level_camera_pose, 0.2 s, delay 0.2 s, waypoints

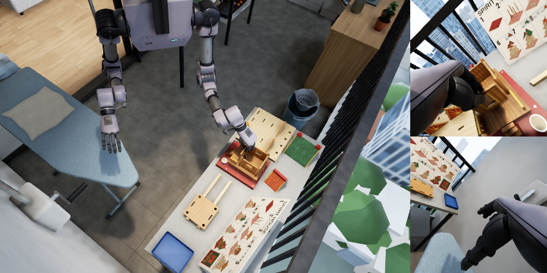R -355 1121 633, 0 91 -41, 32 -39 -87, 96, tips 15 -12 123, 26 105 124, 5 106 125, -16 106 122, -40 102 103. L 284 1226 681, 5 100 -3, -79 5 61, 0, tips 14 -39 124, 21 -54 126, 5 -54 125, -12 -43 56, -28 -40 51. Base. Camera 1381, 5 85 52, 100 -6 0
R411780408500591459532461413096t500500500i500500500m500500500r500500500l500500500 L571807420505600497421505561000t500500500i500500500m500500500r500500500l500500500 B500500500

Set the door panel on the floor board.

L573807419505600495420507560000t504471486i499517493m500514492l500501500
